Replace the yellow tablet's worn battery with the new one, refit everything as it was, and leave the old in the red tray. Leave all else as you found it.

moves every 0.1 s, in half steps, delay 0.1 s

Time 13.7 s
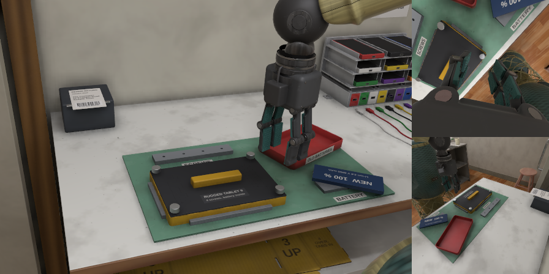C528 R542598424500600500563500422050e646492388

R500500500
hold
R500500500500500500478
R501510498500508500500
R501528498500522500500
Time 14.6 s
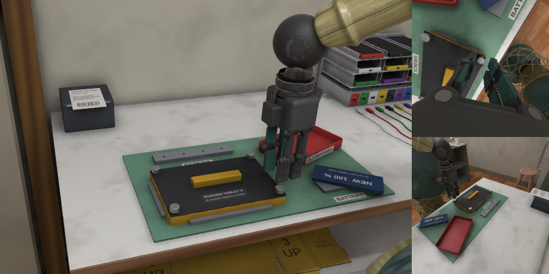C528 R543611423500600500539500408028e639490388

R501536498500524500500e471492499
R501524498500516500500e479496500
R500512500500510500500
hold
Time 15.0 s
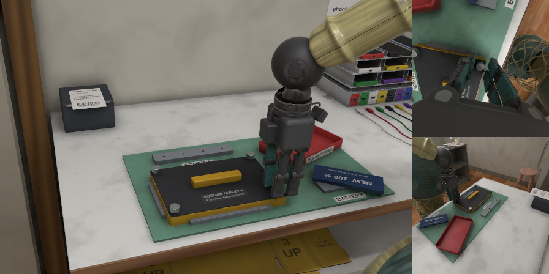C528 R543617423500600500526500403028e634489388

hold
R500498500500500500480
hold
hold
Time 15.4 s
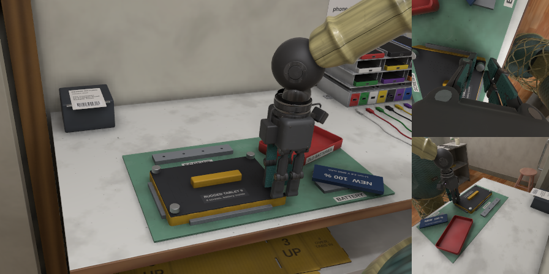C528 R543617423500600500525500403014e634489388

hold
hold
hold
R499500497500452500500e525524525
R499500497500406500500e551550550
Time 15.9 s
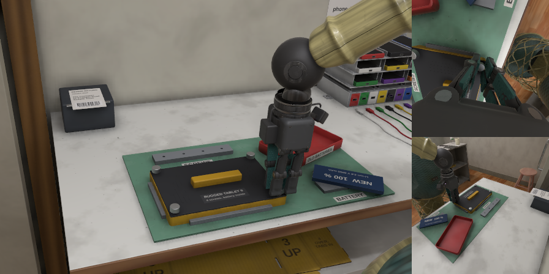C528 R543617423501600500539500408013e636491390

R500500500499392502500
R498500499499390502500e554562555
R498500499500390500500e548564553
R498500499498390499500
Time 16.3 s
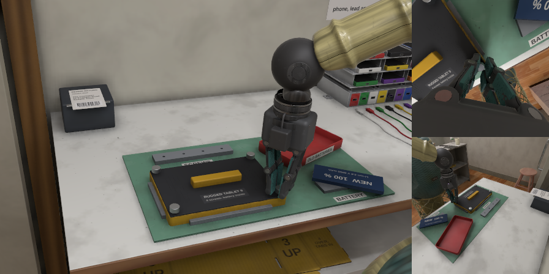C528 R543617423500600501594500467013e647504402

R498500499498392499500e535558541
R498500499497392501500
R500500500497390501500e530556537
R498500499499392502500e526554536
